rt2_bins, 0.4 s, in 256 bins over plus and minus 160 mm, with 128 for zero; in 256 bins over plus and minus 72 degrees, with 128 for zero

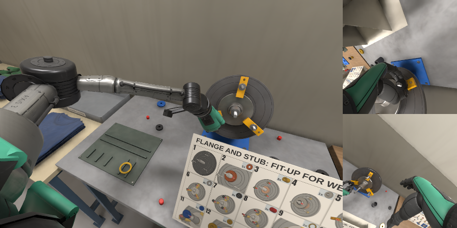R 474 -151 594, 0 0 -100, 100 0 0, 96, tips 15 -12 123, 21 106 124, 4 106 125, -13 107 122, -28 104 102. L 555 90 177, 91 1 -42, 34 58 74, 30, tips 20 -24 124, 24 -69 125, 6 -70 125, -10 -43 56, -22 -41 51. Base. Head 26 39. Camera 87 37 573, 68 33 -65, 43 -90 -1

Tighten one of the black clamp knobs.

0 128 128 128 128 128 128 0 128 128 128 128 128 128 128 128 128 128 128 128 128 128 128 129 128 129 163 131 111 223 125 128 127 128 128 128 128 129 128 128 128 128 128 128 128 128 128 128 128 128
